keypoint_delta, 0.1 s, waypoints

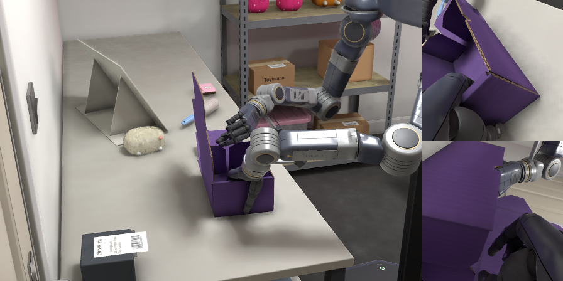R 10 678 1481, -88 40 -26, 21 -18 -96, 13, tips 15 26 124, 15 64 125, 7 44 71, -10 41 62, -22 39 56. L 67 770 1282, -17 98 -9, 15 -7 -99, 6, tips 14 -37 124, 21 -58 124, 4 -58 125, -13 -58 122, -28 -66 109. Base. Camera 792, -1 41 91, 100 3 0

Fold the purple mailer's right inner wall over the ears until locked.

R503466510515527503510527511t500502501i500499499m499500502r500500501l500500502 L500505497500501509502500497t502494498i500501500m499503499r500502499l500500500 B500501500
